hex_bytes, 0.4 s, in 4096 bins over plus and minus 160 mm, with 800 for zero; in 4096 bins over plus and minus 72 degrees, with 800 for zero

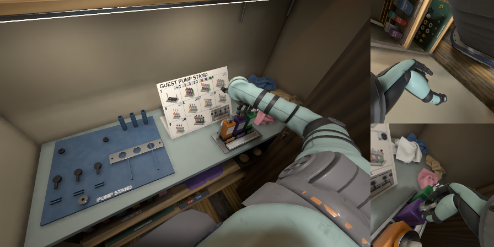R 288 498 529, 0 100 -1, 90 0 44, 30, tips 12 17 105, 20 60 106, 5 60 105. L -288 870 -236, 5 85 -53, 41 -50 -76, 39, tips 13 -4 104, 12 -75 105, 6 -36 62. Base. Head -31 46. Camera 1482, 1 74 67, 100 -2 0

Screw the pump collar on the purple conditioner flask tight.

7FF80880D80480E49A77080079E801800859800800856801800800800800800800835800800800800800800800800800800800800800800
